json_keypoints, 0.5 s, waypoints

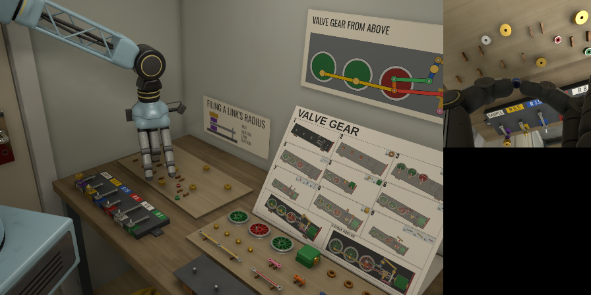R 730 21 82, 1 0 -100, -83 -56 -1, 7, tips 0 -17 158, 30 112 167, 0 13 160, -30 107 170. Base. Camera -212 -430 612, 87 23 -44, 26 -97 1
{"arm": {"points": [729.5, 20.4, 201.5, 741.6, 28.5, 81.6, 718.9, 13.2, 81.4], "thumb": [0.0, -17.3, 158.0], "index": [30.3, 112.3, 167.3], "middle": [0.0, 13.4, 159.8], "ring": [-30.3, 106.9, 169.8]}, "base": [0.0, 0.0, 0.000]}

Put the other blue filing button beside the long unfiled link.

{"arm": {"points": [601.8, 93.0, 203.3, 610.3, 98.3, 83.3, 592.8, 88.6, 83.3], "thumb": [0.0, -15.2, 156.6], "index": [30.3, 114.4, 166.2], "middle": [0.0, 9.6, 158.2], "ring": [-30.3, 105.6, 170.6]}}
